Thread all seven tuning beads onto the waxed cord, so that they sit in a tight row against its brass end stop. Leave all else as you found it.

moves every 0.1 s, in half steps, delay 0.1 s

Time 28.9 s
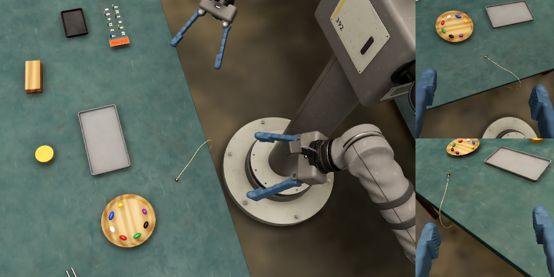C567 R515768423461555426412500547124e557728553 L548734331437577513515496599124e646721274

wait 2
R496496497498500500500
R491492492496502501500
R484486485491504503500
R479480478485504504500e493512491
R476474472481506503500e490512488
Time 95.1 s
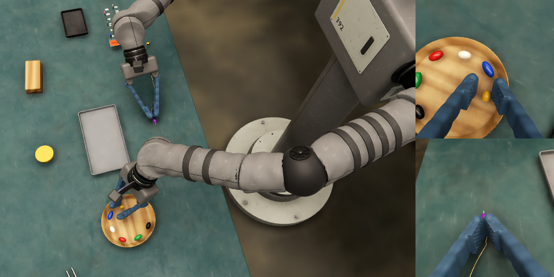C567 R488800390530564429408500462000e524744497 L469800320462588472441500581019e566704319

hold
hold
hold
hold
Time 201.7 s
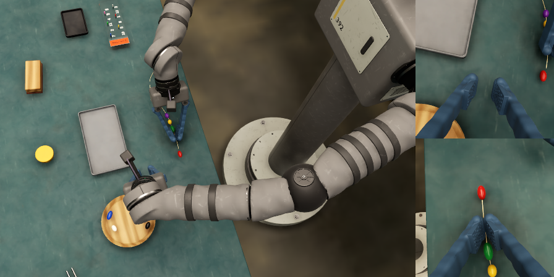C567 R505801374517585450405500468000e519736485 L485793345494584554594486532020e570716314

R500500500517500507500
R500500502519500505500
R500500500515500505500
R500500500512502504500
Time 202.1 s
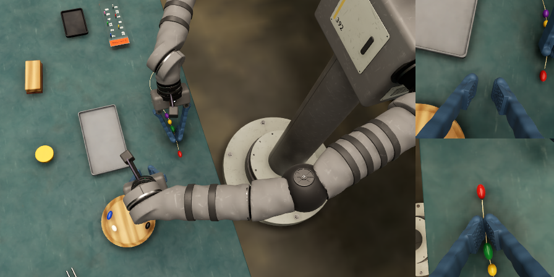C567 R505801374514590458405500468000e517732480 L485793345494584554594486532020e570716314

R500500500
R500500500504500501500
hold
hold
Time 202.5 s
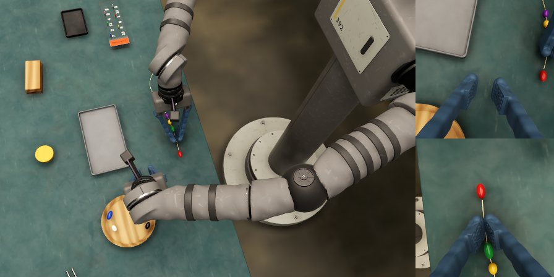C567 R505801374513592462405500469000e517731479 L485793345494584554594486532020e570716314

hold
hold
hold
hold
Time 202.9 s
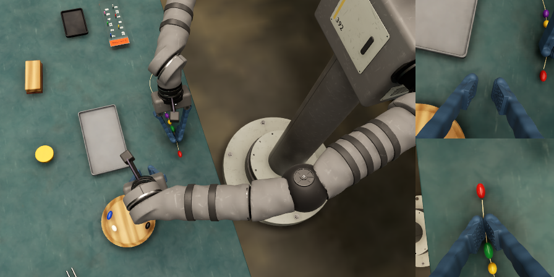C567 R505801374513592462405500468000e517731479 L485793345494584554594486532020e570716314

hold
hold
R500502498
hold
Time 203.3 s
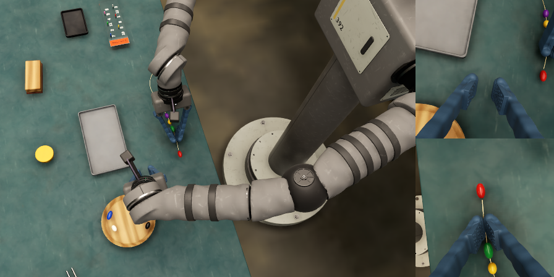C567 R505801374513592462405500469000e517731479 L485793345494584554594486532020e570716314

hold
hold
hold
R502502500
R502502498
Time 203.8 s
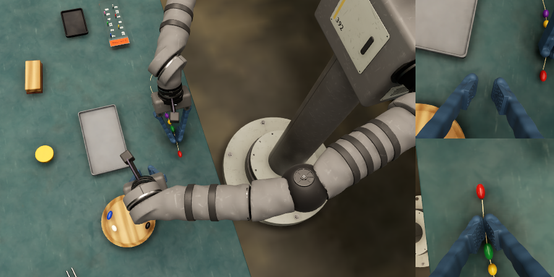C567 R505801373513592462405500469000e517731479 L485793345494584554594486532020e570716314

R503500494
R502500490
R502498490
hold
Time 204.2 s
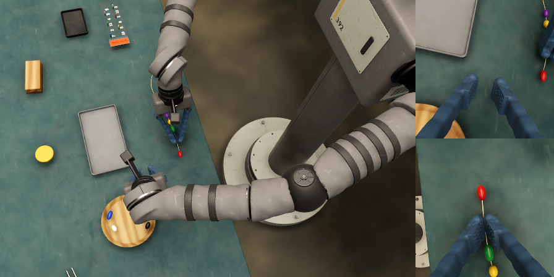C567 R506801372513592462405500469000e517731477 L485793345494584554594486532020e570716314

R503500496
hold
hold
hold
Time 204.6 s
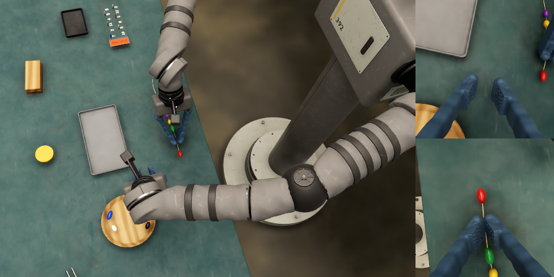C567 R506801372513592462405500469000e517731477 L485793345494584554594486532020e570716314

hold
R501500494498500500500
R504498487494502499500
R505498481492502499500
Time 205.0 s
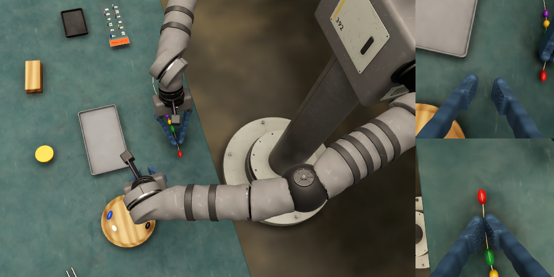C567 R506801371513591461405500469000e517731477 L485793345494584554594486532020e570716314

R505500479490502498500
R505500479490500496500
R505500481490500496500
R505500479490502496500
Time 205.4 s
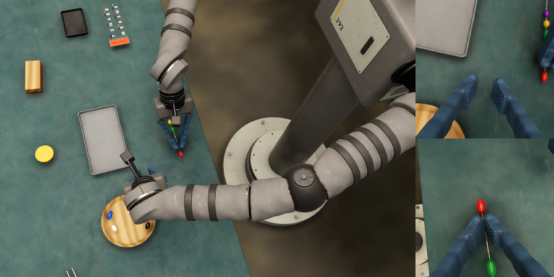C567 R507801367514589456405500469000e518734477 L485793345494584554594486532020e570716314

R505500481492502497500
R504500487
hold
hold
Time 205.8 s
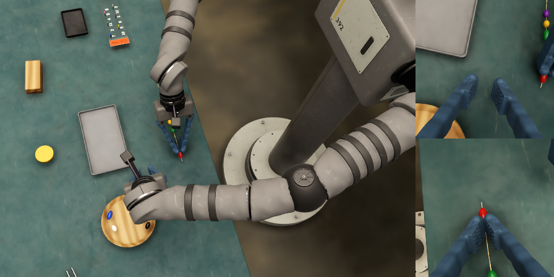C567 R508801365515587453405500470000e518735476 L485793345494584554594486532020e570716314

hold
hold
hold
hold
